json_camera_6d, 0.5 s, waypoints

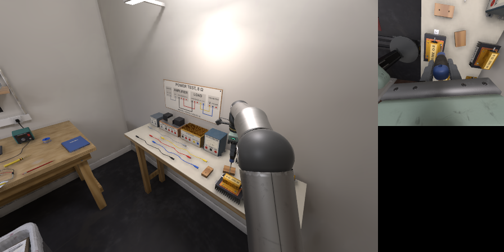R 220 126 709, 2 89 46, 44 -42 79, 32. Base. Camera 683, 0 -88 -47
{"arm": {"position": [0.220, 0.126, 0.709], "rotation": [-0.897, -0.189, 0.400, 0.442, -0.423, 0.791], "gripper": 0.032}, "base": [0.000, 0.000, 0.000]}

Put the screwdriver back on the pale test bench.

{"arm": {"position": [0.253, 0.114, 0.662], "rotation": [-0.976, 0.161, -0.147, -0.199, -0.378, 0.904], "gripper": 0.027}, "base": [0.000, 0.000, 0.000]}
